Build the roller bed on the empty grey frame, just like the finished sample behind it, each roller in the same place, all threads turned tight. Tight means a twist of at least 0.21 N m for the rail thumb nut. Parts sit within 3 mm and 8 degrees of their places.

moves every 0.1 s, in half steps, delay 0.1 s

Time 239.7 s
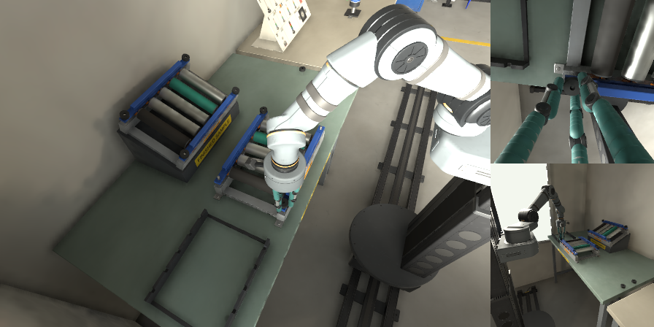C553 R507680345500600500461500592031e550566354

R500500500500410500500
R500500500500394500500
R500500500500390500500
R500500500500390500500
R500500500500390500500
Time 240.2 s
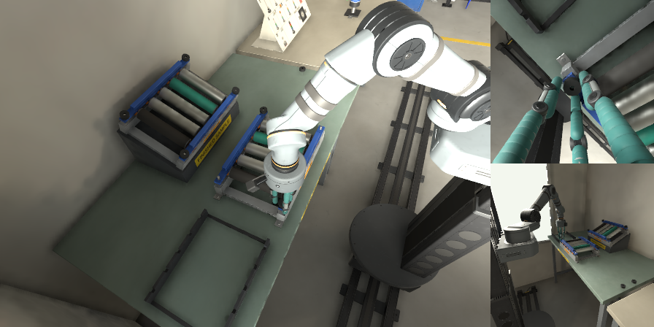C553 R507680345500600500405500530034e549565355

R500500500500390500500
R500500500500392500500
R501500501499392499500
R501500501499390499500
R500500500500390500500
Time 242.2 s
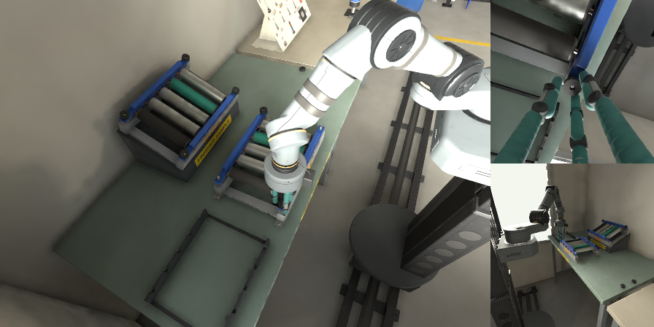C553 R507680345500600500575500567034e548567363

R500500500499438499500
R500500500500488500500
R500500500500544500500e499494490
R500500500500584500500
R499500499500602500491
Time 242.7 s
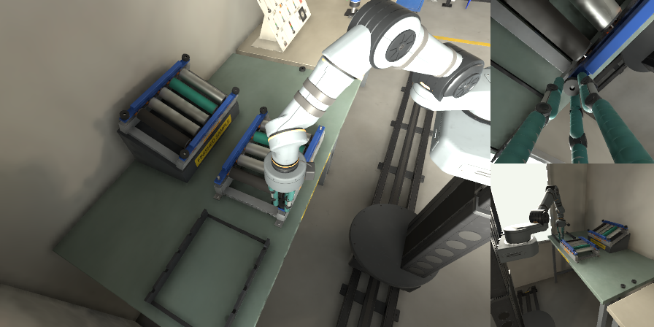C553 R507680345500600500564500576027e548567363

R499500499500602500500
R499500499500602500500
R499500499500602500500
R499500499500604500500
R499500499500604500500
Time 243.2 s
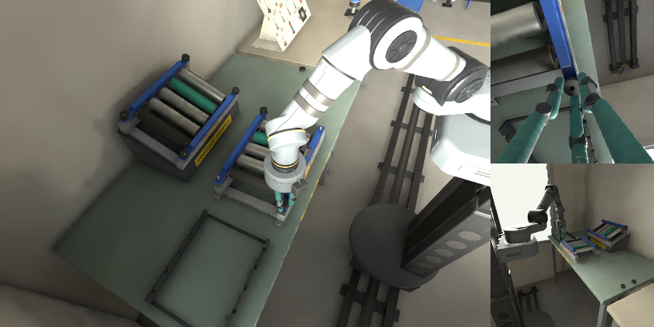C553 R507680345500600500599500489027e547566361

R499500499501602501500
R499500499501602501500
R499500499500604500500
R499500499500604500500
R497500500501602501500
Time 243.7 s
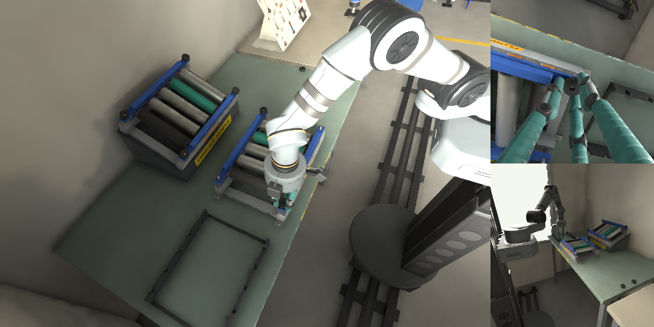C553 R507680345500600500547500412027e547565360

R497500500501604501500
R497500500500604500500
R497500500500604500500
R499500501500602500500
R499500501500604500500
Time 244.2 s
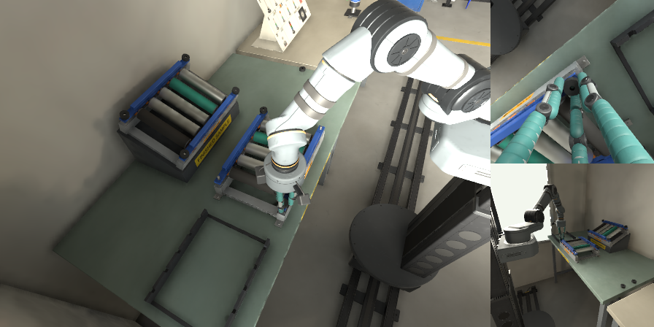C553 R507680345500600500452500412027e547565358

R500500500501604501500
R500500500501604501500
R500500500500602500500
R500500500500602500500
R500500500500604500500
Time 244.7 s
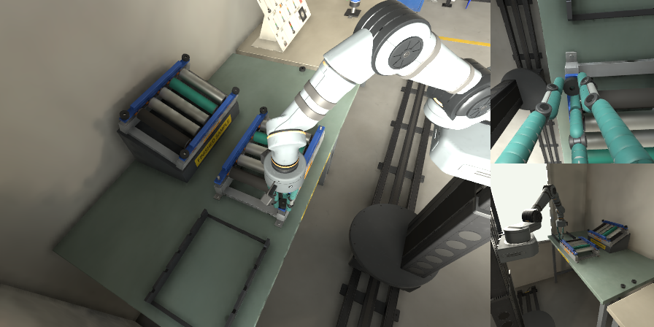C553 R507680345500600500400500491027e548565356

R500500500500600500500
R500500500500582500500
R500500500500564500500
R500500500500558500500
R500500500500552500500
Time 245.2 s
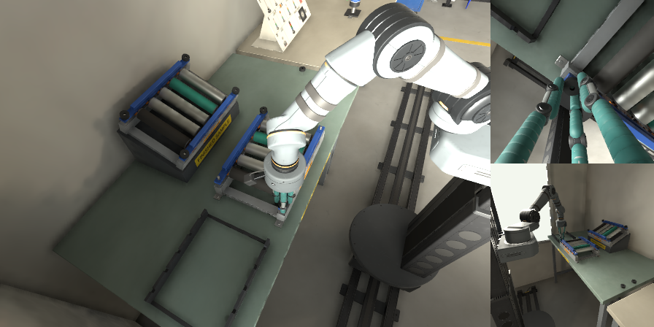C553 R507680345500600500423500564027e549565355

R500500500500532500500
hold
hold
R500500500500504500510
R501500499500502500507
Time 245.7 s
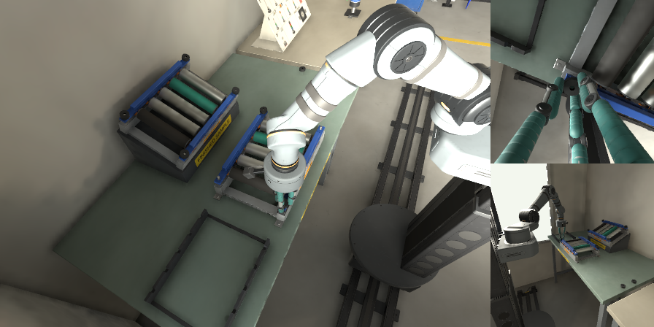C553 R507680345500600500436500577027e549566354

hold
R500500500
R499498501
R500480503500498500500
R504460510500492500507
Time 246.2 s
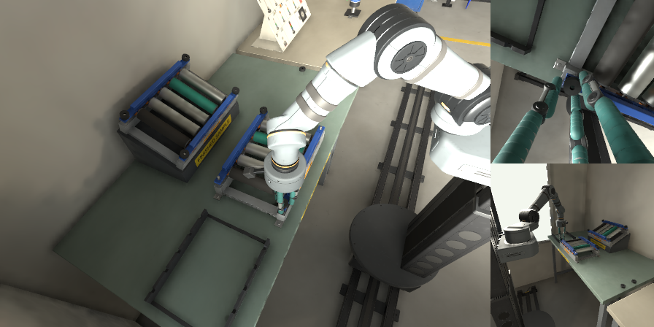C553 R507679345500600500436500577034e549566354

R515456538500480500500
R525462571500468500500
R530480594501464499500
R533494602501462499500
R536502602500460497500
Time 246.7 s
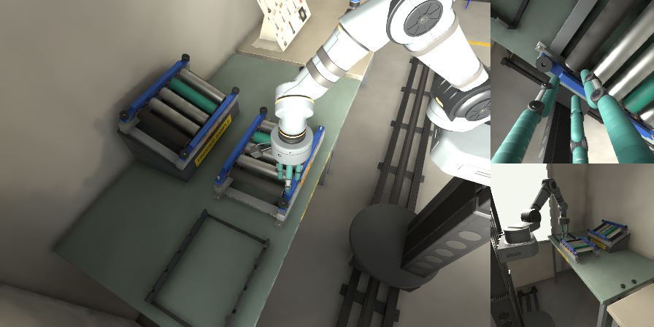C553 R513671362499600500419499559041e555556364

R538506601500460497500
R536508602500460500500
R537508604500460500500
R536508602501462499500
R536508602501462499500
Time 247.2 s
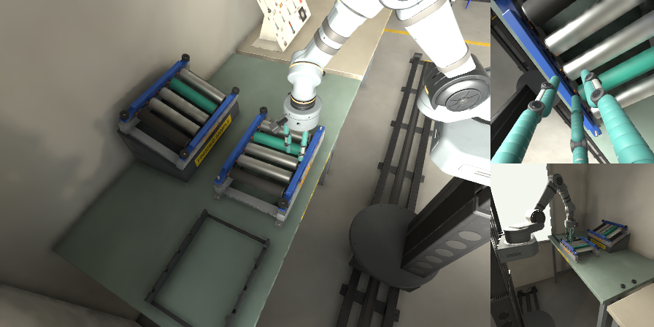C553 R523672390499600500403499525041e558551383

R535508601501460499500
R536506602501460499500
R536508602499460499500
R537508601499460499500
R536508602501460499500
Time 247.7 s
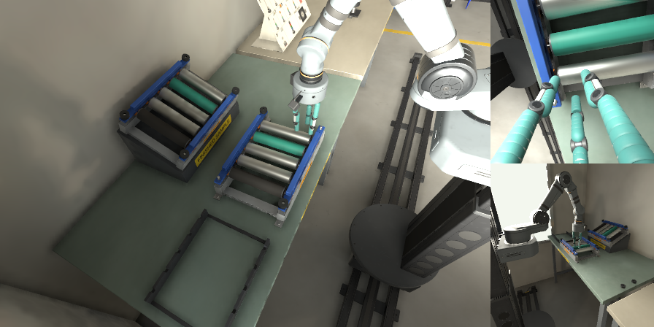C553 R532674418500600499401500487041e561551404

R536506602503460500500
R535508601500460500500
R535508601500460500500
R536508602500460500500
R536508602500462500500
